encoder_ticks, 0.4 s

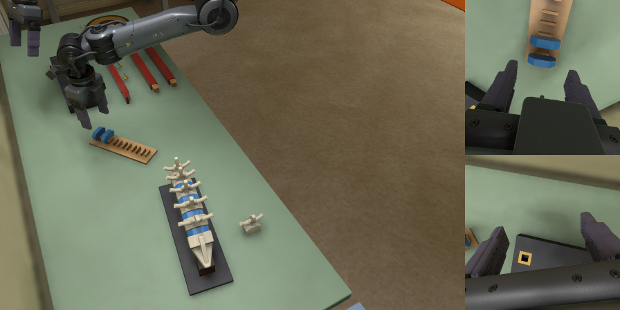R joints -32 11 26 124 -58 -57 -123, 302 -362 211, 41 0 -91, -16 -98 -7, 94. L joints 7 -7 -48 72 0 -82 145, 336 -84 93, 0 0 -100, 99 11 0, 64. Torso joints 786. Base. Camera 849 683 809, -59 -36 -72, -52 85 0
1679,2173,2348,3458,1383,1398,654,94,2126,1966,1500,2873,2046,1109,3700,64,786,0,0,2048

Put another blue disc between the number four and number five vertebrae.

1679,2173,2349,3457,1381,1398,655,94,2137,1950,1494,2819,2052,1145,3704,64,786,0,0,2048
